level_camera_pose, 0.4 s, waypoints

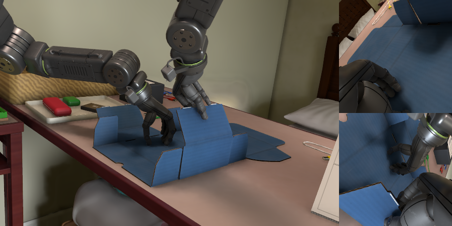R 84 204 732, 59 81 2, -47 32 82, 0, tips 11 29 105, 18 38 104, 3 43 104, -10 46 103, -23 40 92. L 0 309 837, 1 100 0, -94 0 -34, 30, tips 13 -18 104, 18 -61 105, 3 -61 105, -10 -62 102, -23 -64 92. Base. Camera 1124, 3 27 96, 100 -10 0
R521551433559581502453532582000t500500500i500500500m500500500r500500500l500500500 L500577459501600500406500466030t500500500i500500500m500500500r500500500l500500500 B500500500

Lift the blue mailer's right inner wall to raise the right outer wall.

R520552435559581500453534581000t505520492i499498499m500498499r501492496l499501500 L500579459500600500406500466037t501503501i500497500m499497501
